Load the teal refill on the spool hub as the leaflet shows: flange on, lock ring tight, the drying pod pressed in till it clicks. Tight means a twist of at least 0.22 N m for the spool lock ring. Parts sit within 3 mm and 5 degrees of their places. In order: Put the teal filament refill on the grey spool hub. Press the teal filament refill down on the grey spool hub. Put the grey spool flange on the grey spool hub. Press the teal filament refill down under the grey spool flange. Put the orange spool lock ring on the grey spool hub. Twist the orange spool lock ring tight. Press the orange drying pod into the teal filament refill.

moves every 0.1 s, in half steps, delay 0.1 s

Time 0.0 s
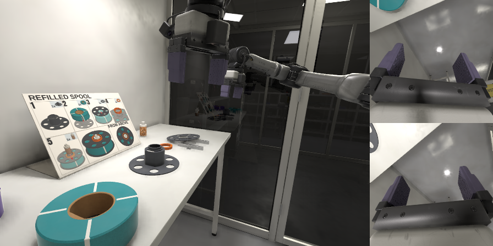C511 R553508455492600500573506568094e634480475 L505497340496600507580499561094e517471257

hold
B504500500
B514500500
B528500500
B541500500
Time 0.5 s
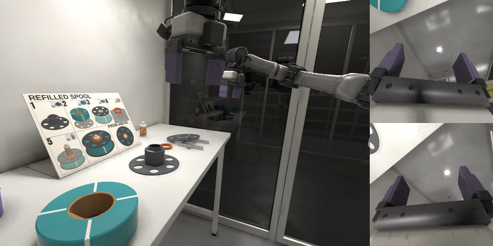C511 R550508456492600500573506568094e632480475 L503497341496600507580498561094e515471258

B551500500
B559500500
B563500500
B564500500
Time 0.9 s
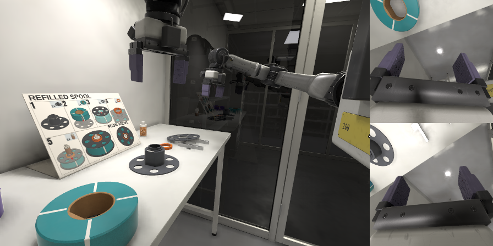C511 R529508465492600500573506568094e613480483 L482497350496600508580499561094e497471266

B560500500
B554500500
B544500500
B533500500
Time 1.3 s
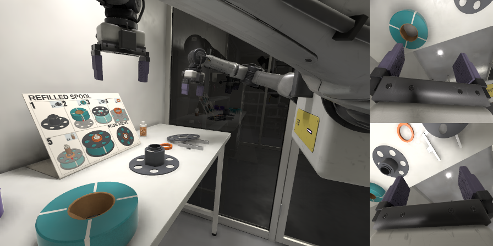C511 R506508475492600500573506568094e590480493 L459497360496600508580499561094e473471276

B519500500
hold
hold
hold
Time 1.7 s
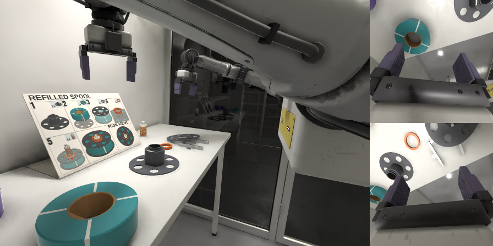C511 R500508477492600500573506568094e581480497 L453497362496600507580499561094e464471280

hold
hold
hold
L503520493500492500480
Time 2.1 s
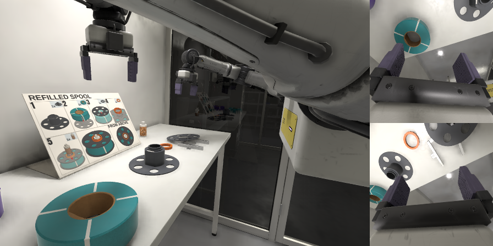C511 R501508477492600500573506568094e581480497 L453497362496600508580499561094e465471280

L504542484499484497500
L508570475497472497500
L511588468498464495500
L513600464498458495500
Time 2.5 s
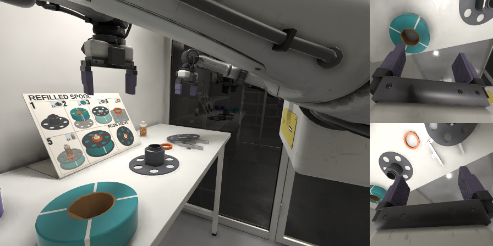C511 R500508477492600500573506568094e581480497 L454508358497600506570498572085e464474277

L511604461495458496500
L511604463495458496500
L511604463497458497500e505540466
L512604466497462497500
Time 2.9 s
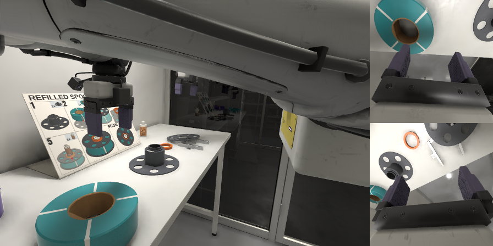C511 R500508477492600500573506568094e581480497 L457530351499600503544498590074e465484269

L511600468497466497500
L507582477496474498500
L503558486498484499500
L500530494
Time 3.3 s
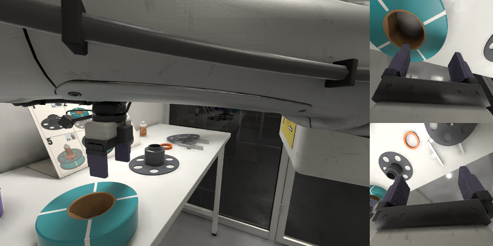C511 R500508477492600500573506568094e581480497 L459549345500600500523500597074e466493264

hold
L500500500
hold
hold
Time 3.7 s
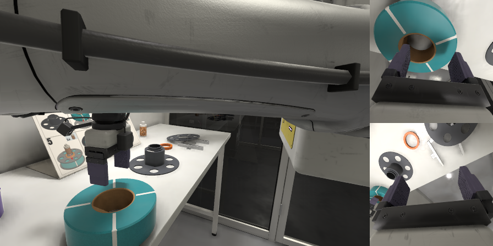C511 R500508477492600500573506568094e581480497 L459551344500600500522500598074e466495263

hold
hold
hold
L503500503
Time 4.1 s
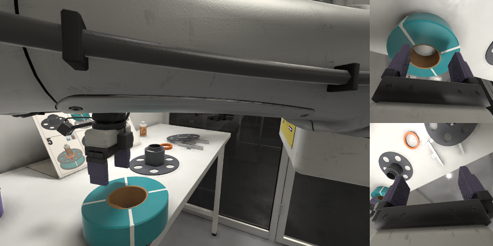C511 R500508477492600500573506568094e581480497 L459551344500600500522500598074e466495263

L514502512
L528504522
L542508530
L547516534500502500500e487504536
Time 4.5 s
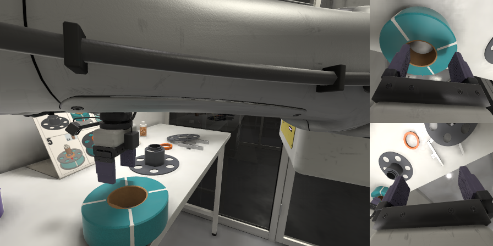C511 R500508477492600500573506568094e581480497 L463552347500600500522500598074e465495266

L542530530e488510534
L531544524e491516533
L520552515e495528524
L507552505500500500460e498530510
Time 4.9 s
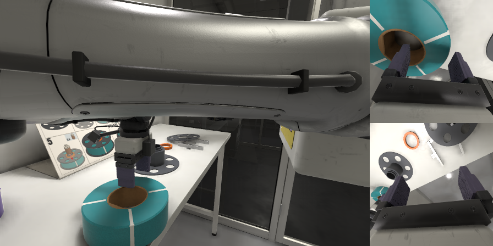C511 R500508477492600500573506568094e581480497 L470559353500600500523500597074e463497273

L502540501500500500460e500522506
L500526500500500500460
L500512500
L498504499
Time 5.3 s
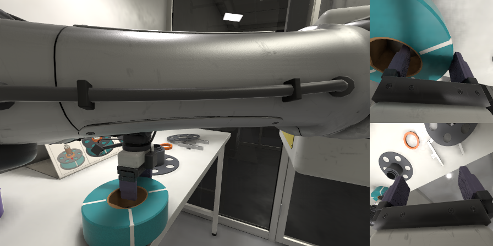C511 R500508477492600500573506568094e581480497 L471566354500600500523500597072e462502274

L498500499500500500460
L499500497500500500460
L498500499500502500490
L498500499500502500490
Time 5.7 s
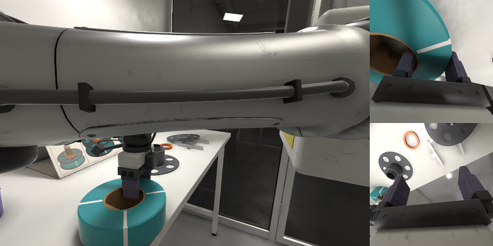C511 R500508477492600500573506568094e581480497 L471567354500600500522500598056e462502274

L498500499500502500490
L498500499500502500490
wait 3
L497490501
L497480501
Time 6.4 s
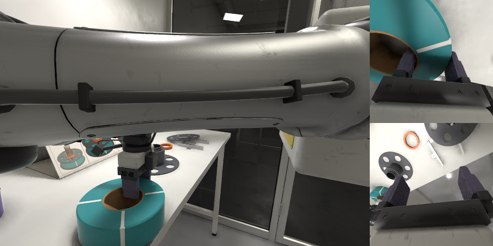C511 R500508477492600500573506568094e581480497 L471566354500600500522500597055e462502274

L498462504
L498450506
L498438514
L500440522495500502500
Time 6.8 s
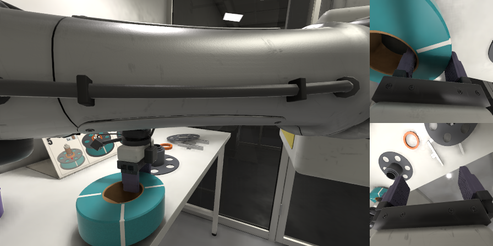C511 R501508477492600500573506568094e581480497 L471561354501600502523498597055e462500274

L501444535
L502448548495500502500
L504450569495500502500e488466577
L505454584495500502500e489470595
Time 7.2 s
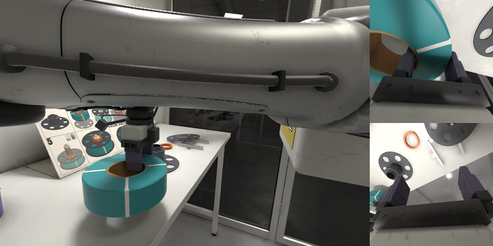C511 R501508477492600500573506568094e581480497 L472550361501600501522499597055e461495281

L506462597494500504500e494472610
L507470604492498503500e500476617
L508478607e507486620
L507482609495500502500e514490618
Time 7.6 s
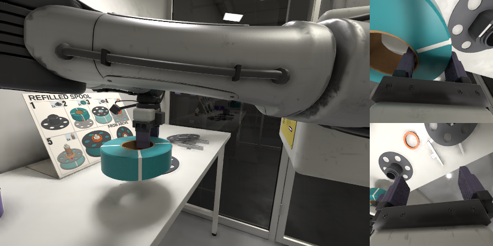C511 R500508477492600500573506568094e581480497 L473543381500600498522502598055e459490302

L507488609494500504500e521492617
L507492609494498504500e528498615
L507494609494498504500e536498612
L506498606493498501500e544498613
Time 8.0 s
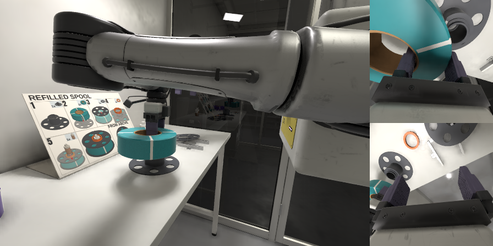C511 R500508477492600500573506568094e581480497 L475541404499600496521504598055e463490325

L506502597
L505510584494500504500
L503516557494500504500
L500518532
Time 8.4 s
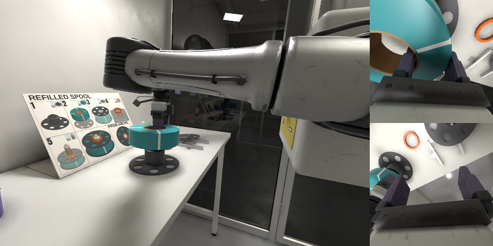C511 R500508477492600500573506568094e581480497 L476543425498600494520506598055e472491346

L497512512
hold
hold
L496492498495500502500
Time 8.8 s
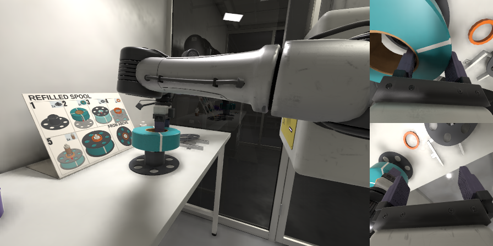C511 R501508477492600500573506568094e581480497 L477547430498600494520506598055e475493351

L497494501493500501500
L496500509493500501500
L494506515
L495514513495500502500
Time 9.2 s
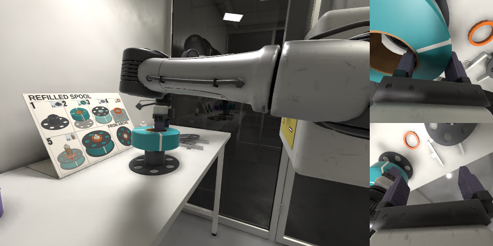C511 R501508477492600500573506568094e581480497 L476547431498600493520508598055e476494352

L495518507
L497514501
L498506499
L499500497
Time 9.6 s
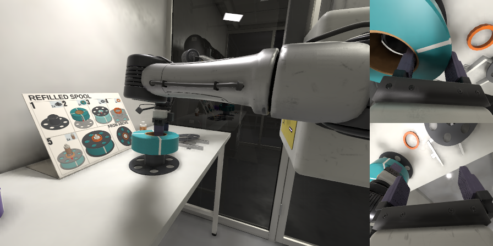C511 R501508477492600500573506568094e581480497 L476552432497600492520508598055e477496355

hold
L498494495
L496494494
L495494496498500499500
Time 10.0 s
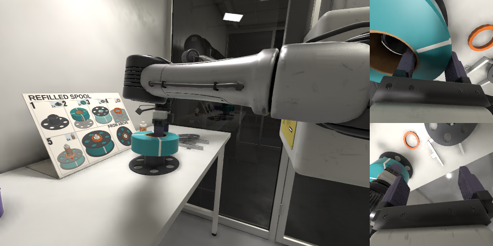C511 R501508477492600500573506568094e581480497 L476552431497600492520508598055e477497354

L497494497503500497500
L499496497506500496500
L499496497506500496500
L499498497
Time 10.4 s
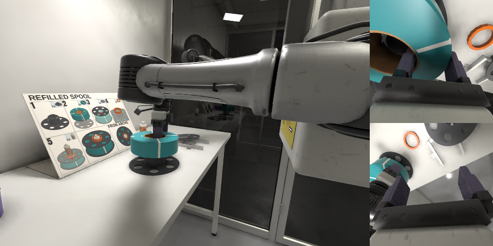C511 R500508477492600500573506568094e581480497 L475553431500600497520503598055e475497351

hold
hold
hold
L500508500
L500522500
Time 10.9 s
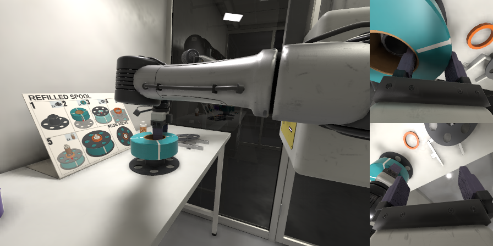C511 R501508477492600500573506568094e581480497 L475553431501600499520500598055e474498350

L500526500
L498522499502500501510
L498516499
hold
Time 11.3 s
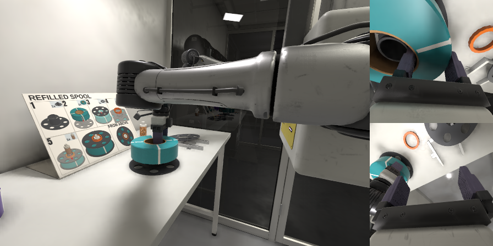C511 R500508477492600500573506568094e581480497 L475557431500600500520500598055e474500350

hold
hold
L500508496501502498493
hold
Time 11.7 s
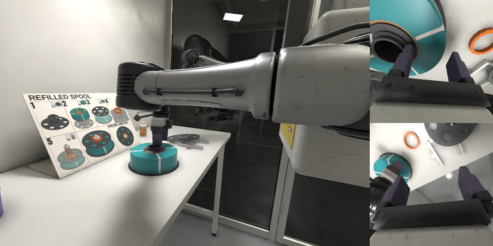C511 R500508477492600500573506568094e581480497 L475559431500600500520500598065e474501350

hold
hold
hold
hold
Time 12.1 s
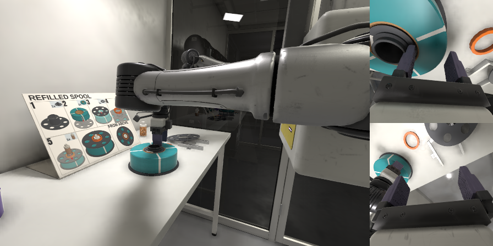C511 R500508477492600500573506568094e581480497 L475559430501600500520500598057e474501350

hold
hold
L502500501
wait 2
R503518510500492504500 L501482498
R504538521501482509500 L497466490501498503500
R506566537502470516500 L489454459501492507500
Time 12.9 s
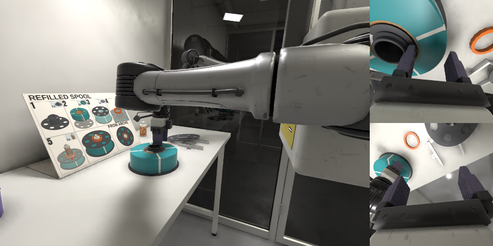C511 R500509478490600500572507570094e582481497 L475558430501600500520500598057e474501349

R504584547502460522500 L479456424503488510537
R507598552505456526500 L472460400504484512500
R508598555508454527500 L469468392505480515500
R510598556511454526500 L467472389504478517500
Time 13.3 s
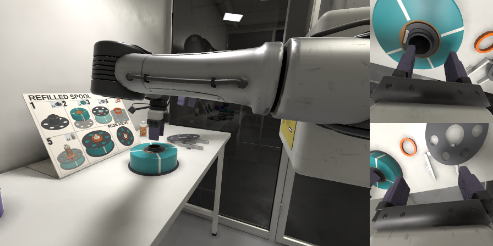C511 R501526487477597498549514586094e592490500 L472549417494600502513499599057e466493335

R509598553511456526500e549532501 L467476389505480515500
R507600551512460524500e541524500 L468476388505480515500
R506596548512464524500 L469480386507480516500
R505580535510474517500 L468480388507480516500
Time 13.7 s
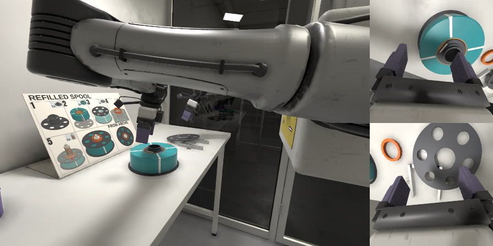C511 R503546498461592495517513598094e603497500 L465543394482598504498495600088e460487312

R504560521508486512500 L468482388507480514500
R500532511504494506500 L466480387507480514500
L466482387509480515500e518490378
R500500500 L468482388509480515500e526492383
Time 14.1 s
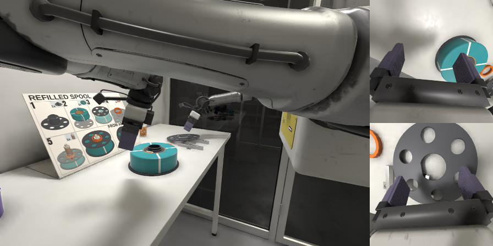C511 R504559503453588494503508600094e605501500 L459539370470595507484488598094e460484287

L470482388509480515500e534498380
L470482388509482515500e542506381
L470480388511482515500e552512379
L469480390512482513500e560514384
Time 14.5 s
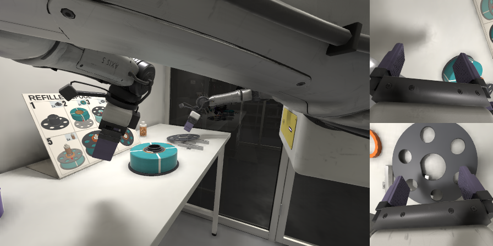C511 R504559504453588494503508600094e605501500 L452535347459591509473479594094e467484262

L470482395512482513500e565518393
L475486412511486511500e560518417
L483490437508490507500
L489494468502494505500
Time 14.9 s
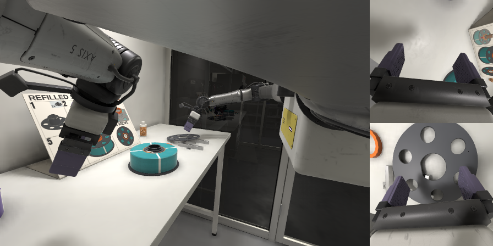C511 R504559503453588494503508600094e605501500 L446531325449586511464467588094e481487239

L496498490
hold
hold
R503516499499500502500
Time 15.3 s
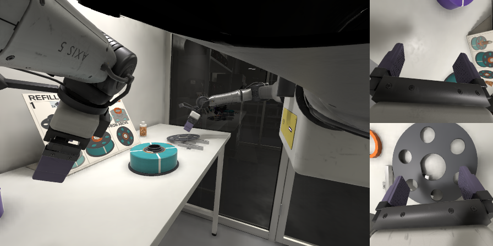C511 R504559504453588494503508600094e605501500 L445531321447584511463466586094e484489236

R503530499
R504538500
R503538499
R503530499
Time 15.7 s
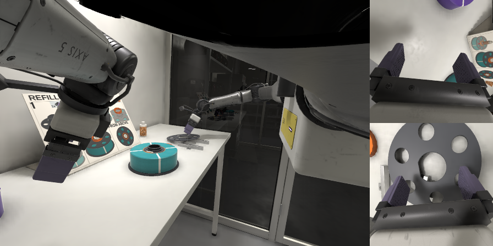C511 R504564503452588494503508600094e605503500 L445531321447584511463466586094e484489236

R500520500501500503500
R499510502
R500504500500500500500
R500500500
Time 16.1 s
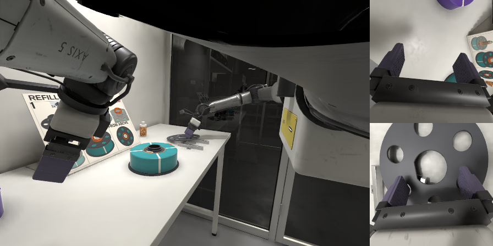C511 R505569503451587494503508600094e605504500 L445531321447584511463466586094e484489236

R500498500500500500460
R500498500500500500460
R500500500500500500460
hold
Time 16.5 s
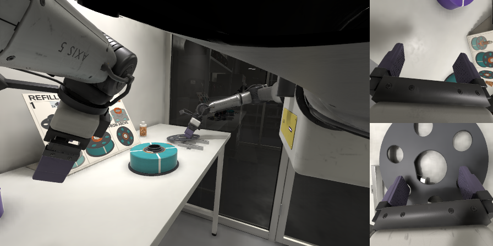C511 R505569503452587494503508600094e605504500 L445531321447584511463466586094e484489236

R500500500500500500460
R502502501500500500490
R500502500500500500490
R500502500500500500490
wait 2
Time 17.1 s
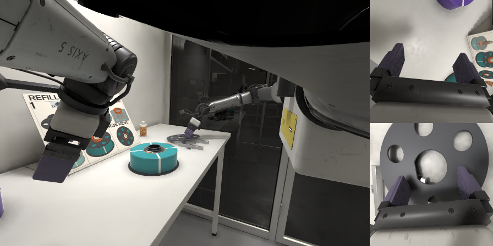C511 R505569503451587494503508600088e605504500 L445531321447584511463466586094e484489236

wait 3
R501484498
R498462495
R492434477502502501500
R484420455502506501500
R476426427504510502500
